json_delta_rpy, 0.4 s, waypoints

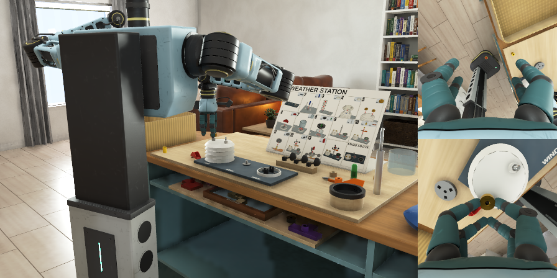R 411 -17 983, 0 0 -100, -93 -36 0, 19, tips 18 -18 130, 19 18 131, -19 6 126, -19 -6 126. L 369 356 1187, 0 0 -100, 73 -68 0, 94, tips 19 55 131, 19 -55 131, -19 -55 131, -19 55 131. Base. Camera -804 -668 1292, 86 46 -23, 47 -88 -2

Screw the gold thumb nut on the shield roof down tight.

{"right": {"position": {"x": 19.2, "y": -3.0, "z": 0.4}, "rotation": {"roll": 0.2, "pitch": -0.2, "yaw": -63.1}, "grip": 0.03, "thumb": {"thumb_x": 0.2, "thumb_y": 14.0, "thumb_z": -5.7}, "index": {"index_x": 0.0, "index_y": -24.0, "index_z": -11.0}, "middle": {"middle_x": 0.0, "middle_y": -9.4, "middle_z": -5.2}, "ring": {"ring_x": 0.0, "ring_y": 9.2, "ring_z": -4.3}}, "left": {"position": {"x": 0.1, "y": 0.1, "z": -0.1}, "thumb": {"thumb_x": 0.0, "thumb_y": 0.7, "thumb_z": 0.0}, "index": {"index_x": 0.0, "index_y": -0.1, "index_z": -0.7}, "ring": {"ring_x": 0.0, "ring_y": -0.1, "ring_z": 0.0}}, "base": {"forward": 0.0, "left": -0.1, "turn_left": 0.0}}
